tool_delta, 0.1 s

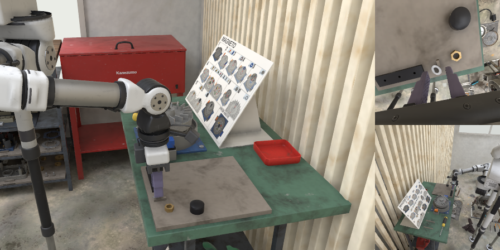R -60 482 681, 4 100 0, 21 0 -98, 32. Base. Camera 519, 1 43 90, 100 -2 0

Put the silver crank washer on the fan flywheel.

R500498500498506518500 B500500500
